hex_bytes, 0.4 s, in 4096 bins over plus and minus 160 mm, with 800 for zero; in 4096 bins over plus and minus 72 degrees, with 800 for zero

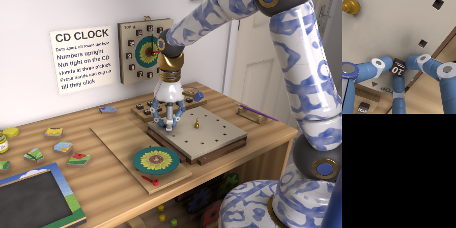R 3 445 787, -2 100 2, -83 0 -56, 22, tips 0 -19 145, 17 9 146, -17 9 146. Base. Camera 489, 1 46 89, 100 -3 0

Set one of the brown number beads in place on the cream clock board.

800800800800800800C8A8007D38018308247FD7CE826800800800800
